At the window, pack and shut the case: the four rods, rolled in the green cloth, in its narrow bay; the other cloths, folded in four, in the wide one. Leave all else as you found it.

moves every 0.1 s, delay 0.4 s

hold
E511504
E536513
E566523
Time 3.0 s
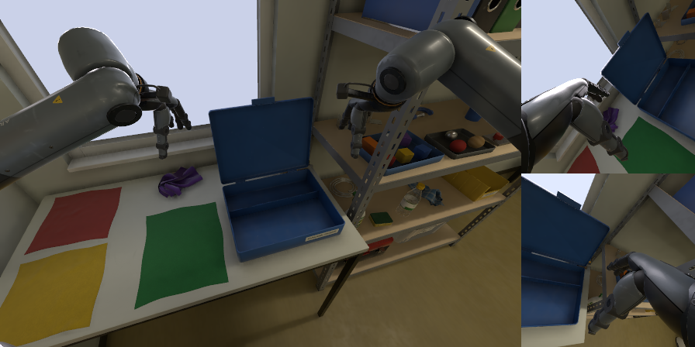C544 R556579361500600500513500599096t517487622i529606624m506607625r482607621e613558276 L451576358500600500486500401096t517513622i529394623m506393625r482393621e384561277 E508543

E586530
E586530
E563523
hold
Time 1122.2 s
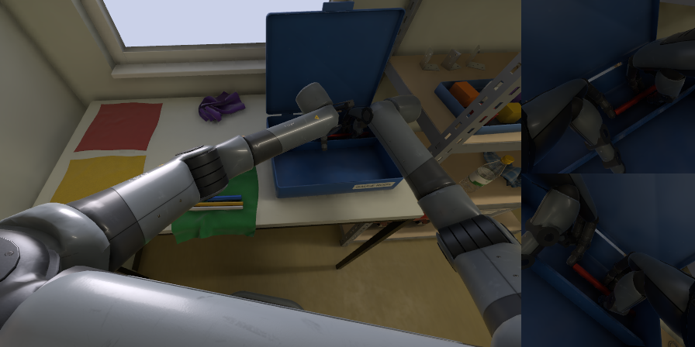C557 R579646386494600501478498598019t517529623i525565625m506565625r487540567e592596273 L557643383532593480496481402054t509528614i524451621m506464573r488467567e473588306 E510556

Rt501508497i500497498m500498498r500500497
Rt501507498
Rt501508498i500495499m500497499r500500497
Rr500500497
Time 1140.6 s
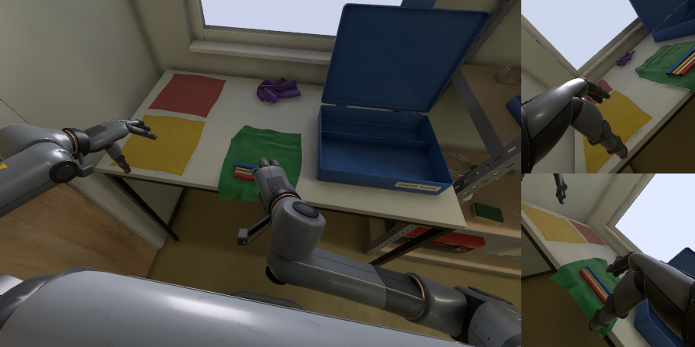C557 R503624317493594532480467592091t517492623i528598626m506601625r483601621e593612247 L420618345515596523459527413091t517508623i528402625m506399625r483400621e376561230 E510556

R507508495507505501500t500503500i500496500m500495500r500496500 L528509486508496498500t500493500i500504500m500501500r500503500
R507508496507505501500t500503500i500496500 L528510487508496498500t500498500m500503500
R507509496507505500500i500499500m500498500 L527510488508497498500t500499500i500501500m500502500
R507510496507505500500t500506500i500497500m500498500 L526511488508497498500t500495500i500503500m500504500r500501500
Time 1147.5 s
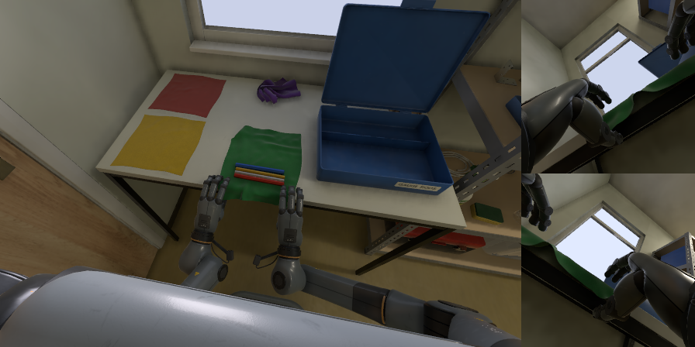C557 R521653325510527596503404527063t517507624i527586625m506586625r484586621e584617243 L474652334524526594494597475062t517492624i527414625m506414625r484414621e431617215 E510556

R500496497t500499500 L499495497
R499495497 L500495497
R499495497 L500495497
R500495498 L499495498
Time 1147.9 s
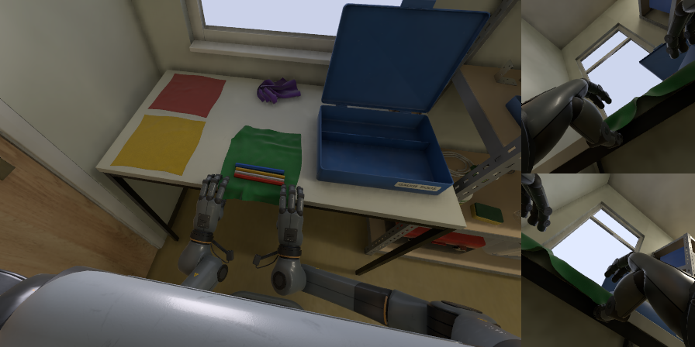C557 R521650324510526596503403526061t517509623i527586625m506586625r484586621e585617242 L473650334523526594494597475062t517492624i527414625m506414625r484414621e431616213 E510556

R500495498 L499494499
R500494499 L500494499
R500494500 L500494499
R500494500499500501500 L500494500499500500500
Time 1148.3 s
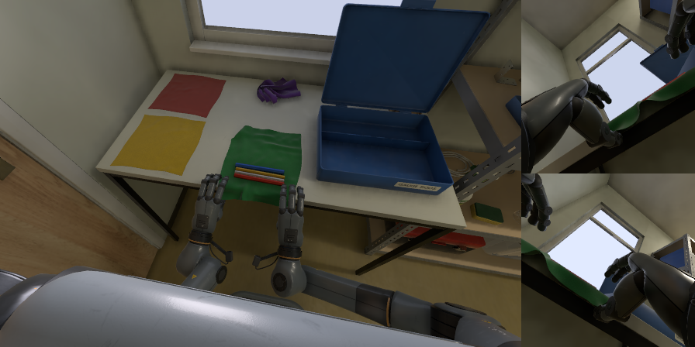C557 R520648323510526596503403526062t517508623i527586625m506586625r484586621e587617242 L473647333523526594494597475062t517492624i527414625m506414625r484414621e431615211 E510556

R500494500 L500494500498500500500
R499494500498500500500 L500494500498500500500
R500494500498500500500 L500494500498500501500
R500494500498500500500 L500495501498500501500
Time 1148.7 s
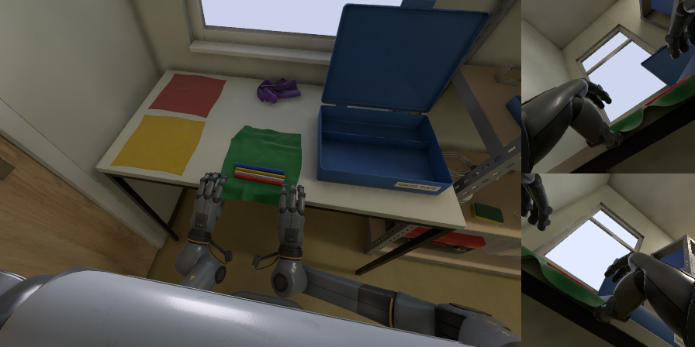C557 R521646323510526596503403526062t517507623i527586625m506586625r484586621e588616241 L473645332523526594494597475062t517492624i527414625m506414625r484414621e431614210 E510556

R500495500498500500500 L500495500498500500500
R500495500497500500500 L500495500498500500500
R500496500 L500496500497500501500
R500497500498500500500 L500496501
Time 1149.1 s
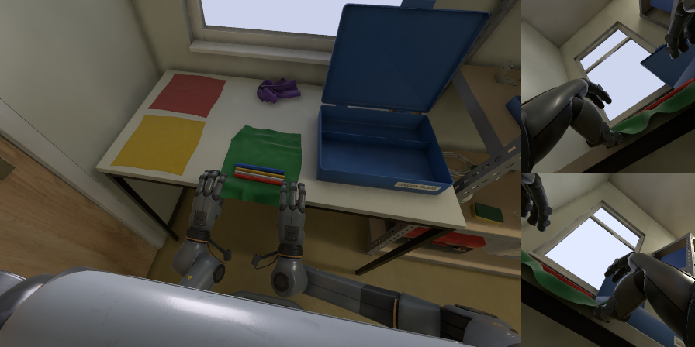C557 R520644323510529595503404528062t517507623i527586625m506586625r484586621e589615241 L473643332523529593493596472062t517492624i527414625m506414625r484414621e431613208 E510556

R500498501498500501500 L500497500499500500500
R500498501 L500498500499500500500
R500499500
hold
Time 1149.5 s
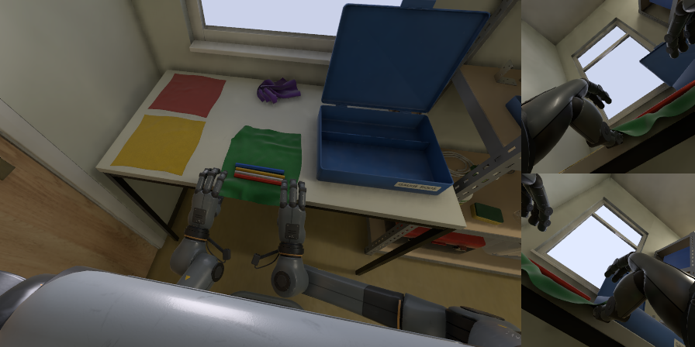C557 R520641323510532594503405532062t517507623i527586625m506586625r484586621e591615240 L473641332522533592492594468062t517492624i527414625m506414625r484414621e432612206 E510556

hold
R500500499499500500500t500506501i500496500m500495500r500495500 L500501499499500500500t500496500i500505500m500505500r500505500
R500501498 L500501498
R500501497499500500500t500506500i500496500m500495500r500495500 L500501498499500501500t500496500m500505500r500505500
R499501498499500500500i500495500m500495500r500495500 L500502498t500496500i500505500m500505500r500505500
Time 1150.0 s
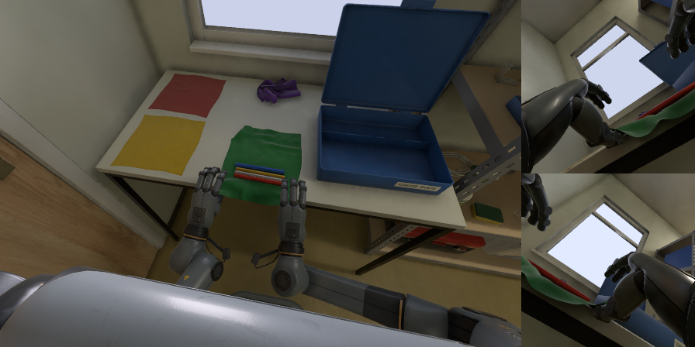C557 R520641323510534594504406534062t517507623i527586625m506586625r484586621e591615240 L473640332522534591492594467062t517492624i527414625m506414625r484414621e432612205 E510556

R499502498499499500500t500503500i500495500m500495500r500495500 L499502498499500500500i500505500m500505500r500505500
R499502498499499500500t500503500i500495500m500495500r500495500 L499502497498501500500t500497500i500505500m500505500r500505500
R500502497498500500500t500504500i499495500m500495500r500495500 L500502497t500496500i500505500m500505500r500505500
R499502497t500504500i499495500m500495500r500495500 L500502498499500500500t500496500i499505500m500505500r500505500
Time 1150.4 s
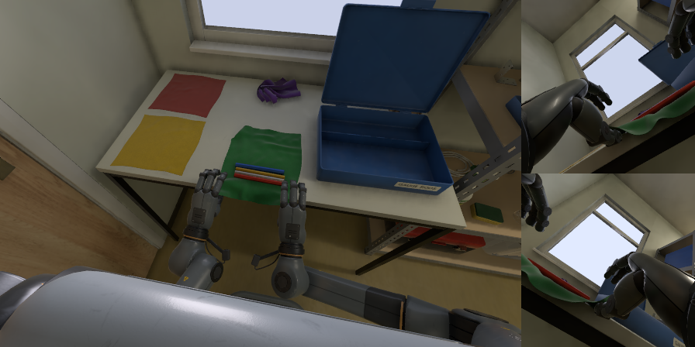C557 R520641322510535593504406535051t517513624i527582625m506581625r484581621e592615239 L473640332522535591491594466053t517489624i527419625m506419625r484419621e432611204 E510556

R499502498t500504500i499494500m500495500r500495500 L500502498t500496500i499505500m500505500r500505500
R500502499499500500500t500504500i499494500m500495500r500495500 L499502498499500500500t500495500i499505500m500505500r500505500
R500502498t500504500i499494500m500495500r500495500 L499503498t500495500i499506500m500505500r500505500
R500502498499500500500t500504500i499494500m500495500r500495500 L500502499499500501500t500495500i499506500m500505500r500505500
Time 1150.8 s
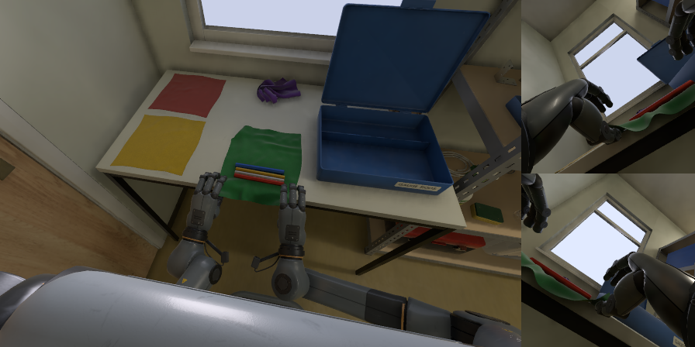C557 R520642321509537592504407537041t517517624i526575625m506575625r485575621e592615239 L473642331523537590491593464043t517485624i526425625m506425625r485425621e432611203 E510556

R500503498t500504500i499494500m500495500r500495500 L500502498t500495500i499506500m500505500r500505500
R500503498499500500500t500505500i499494500m500495500r500495500 L500502498499500500500t500495500i499506500m500505500r500505500
R499503498t500505500i499494500m500494500r500495500 L500503498t500494500i499506500m500505500r500505500
R499502498499500500500t500505500i499494500m500494500r500495500 L499503499t500494500i499506500m500505500r500505500
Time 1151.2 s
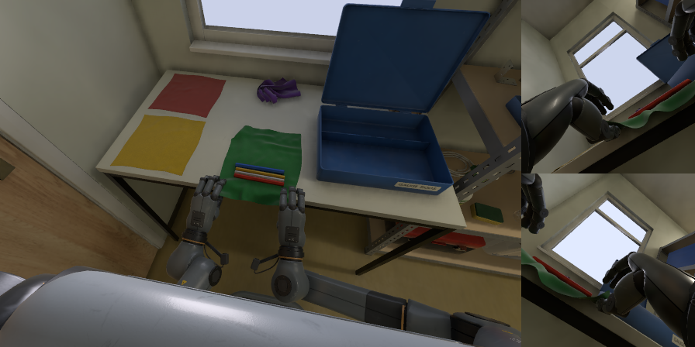C557 R520643320509538592504408538030t517521624i525568625m506569625r485569621e592615238 L472643330523538590491592463031t517479624i525432625m506431625r485431621e432610203 E510556

R500502499t500505500i499493500m500494500r500495500 L499503499499500500500t500494500i499506500m500505500r500505500
R500503499t500505500i499493500m500494500r500495500 L500503499t500494500i499506500m500505500r500505500
R500503499499500500500t500505500i499493500m500494500r500495500 L500503498t500494500i499507500m500505500r500505500
R500503498t500505500i499493499m500494500r500495500 L500503499t500494500i499507500m500506500r500505500
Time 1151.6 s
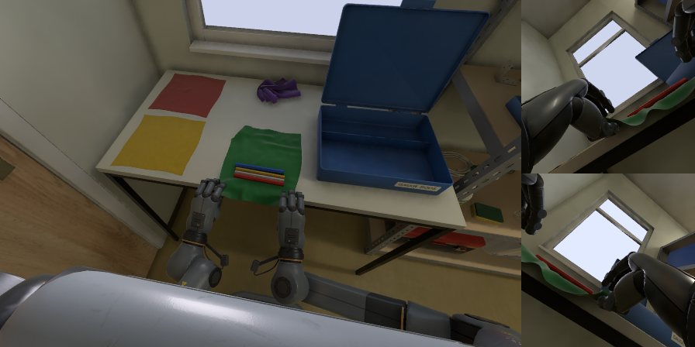C557 R520645320510539591504408539018t517527624i525561625m506562625r486563621e592615237 L472644329523539589490592462019t517473624i525439625m506437625r486437621e432610202 E510556

R500503498t500505500i499493499m500494500r500495500 L499503499499500501500t500494500i499507499m500506500r500505500
R500503499t500506500m500494500r500495500 L500502499t500494500m500506500r500505500
Rt500506500m500495499r500494500 L500501499t500494500i500504499m500506500r500505500
Rt500507499r501494500 Lt500492499m500505500r500505500
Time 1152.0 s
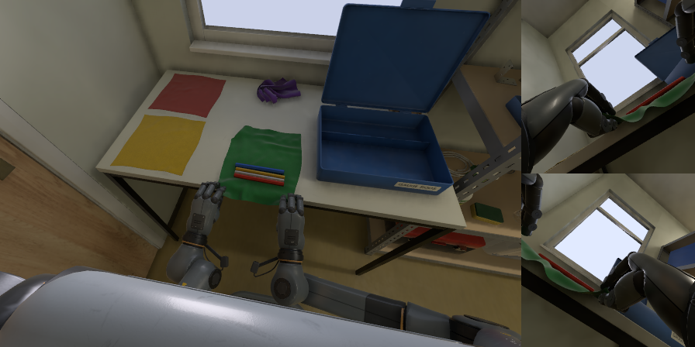C557 R520646319509541591504409540005t517532624i524553626m506555625r487557621e591615237 L472645329523540589490592461005t517466624i524446626m506443625r487443621e432610202 E510556

Rt500507498i500496499m500498499 Lt500491499r500504500
Rt502517494i499490496m500495498 Lt502485495i499507497m500504497
Rt503526489i499485493m500492496 Lt503475491i499513495m500507496
Rt503529487i499483492m500491495 Lt505467485i499518492m500510494
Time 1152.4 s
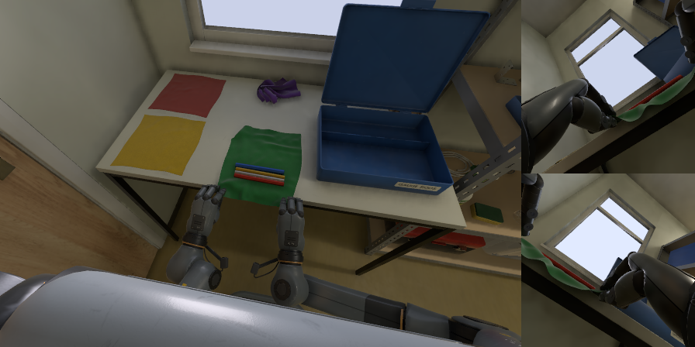C557 R520647319509541591504409540000t517535625i524550625m506549625r487551621e591615237 L472646328522541588490591460000t516463625i524449625m506450625r487449621e432610202 E510556

Lt505468486
Rt504527488
Rm500492496
hold
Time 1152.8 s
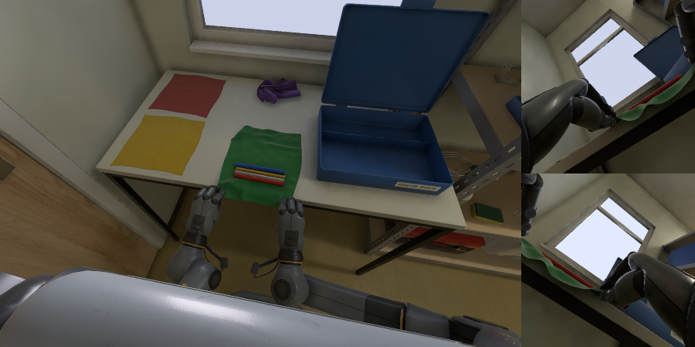C557 R520647319509541591504409541000t517538624i524549625m506548625r487547621e591615237 L472646328522541588490591460000t515461625i524451624m506451625r487452621e432610202 E510556

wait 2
Le511501497
Le520501495
Le522501496
R500499500499500500500 L500499501e518500497
R500498501497500500500 L500497501498500500500e513499496
R501495502496500501500 L499495503496500500500
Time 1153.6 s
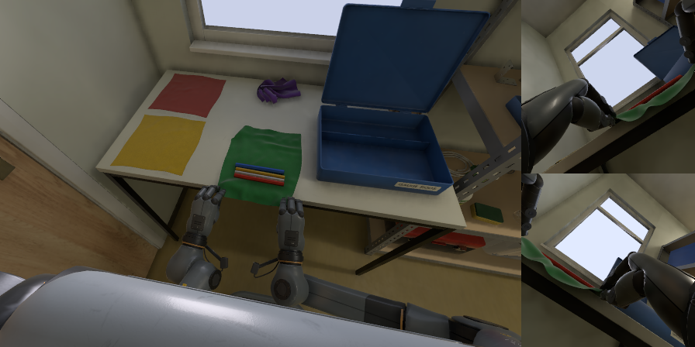C557 R520647319510541591504409541000t516538624i524549625m506547625r487547621e591615237 L472646328522541588490591460000t514460624i524451624m506451625r487452621e434610201 E510556

R501492503494500501500 L499492504494500501500
R502491504492500501500 L500491505492500502500
R502490505490500501500 L500489506490499503500
R502489506489500501500e508495500 L499489507489499503500
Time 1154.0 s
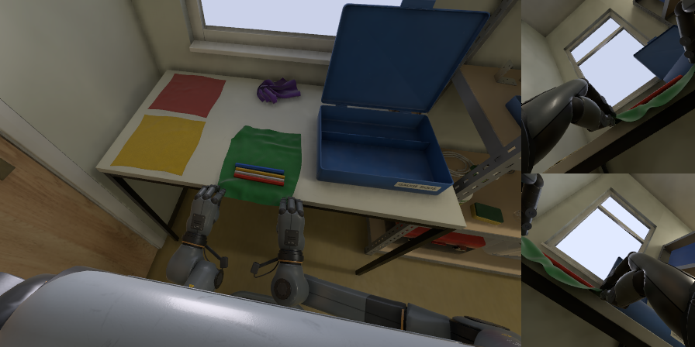C557 R520646319510543590504410542000t516538624i524549625m506547625r487547621e592615236 L472646328522542588489591459000t514460624i524451624m506451625r487452621e441610199 E510556

R503489506489500501500 L499490507489500502500
R502490507489500502500 L500490507489500502500
R502491508489501501500 L500490508489500503500
R503491508489501501500 L501491508490500503500
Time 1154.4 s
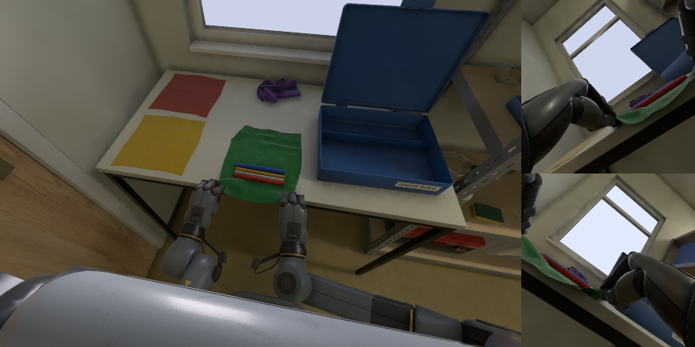C557 R521643321509553584505415553000t516538624i524549625m506547625r487547621e595614235 L472642331521553582487585449000t514460624i524451624m506451625r487452621e444609197 E510556

R503491509489500501500 L501492509490500503500e505506509
R502492509489500501500 L501492509489500502500e500508512
R502493509490500501500 L500493510489500502500e495510514
R502494509489500501500 L500494509489500503500e491511517
